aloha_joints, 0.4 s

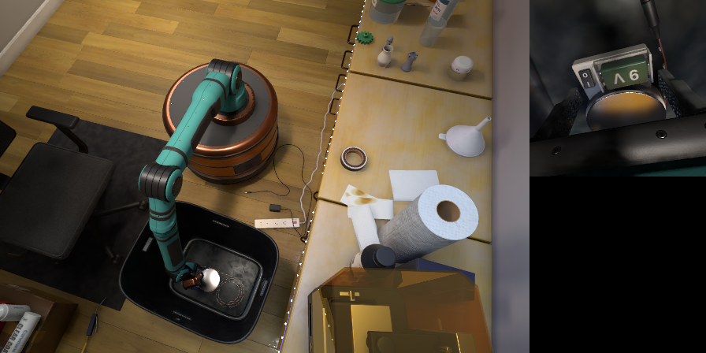R joints 89 73 86 26 23 -122, 107 -813 43, 18 2 -98, -14 99 0, 93. Camera 553 -874 1707, -15 39 -91, 96 29 -4
[1.562, 1.283, 1.501, 0.458, 0.410, -2.125, 0.85]

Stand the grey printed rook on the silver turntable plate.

[1.563, 1.130, 1.612, 0.523, 0.444, -2.059, 0.82]
